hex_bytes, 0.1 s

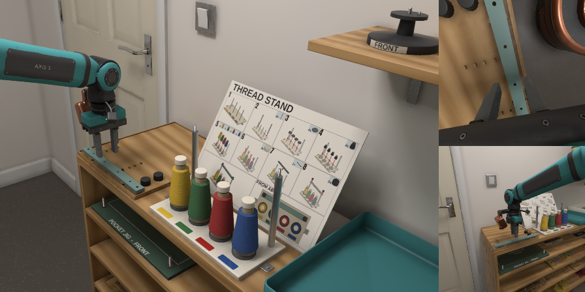R -292 583 1085, 0 100 0, -75 0 -67, 37. Camera 648, 2 46 89, 100 -4 0

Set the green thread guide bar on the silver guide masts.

7FE80181C800800800AA4
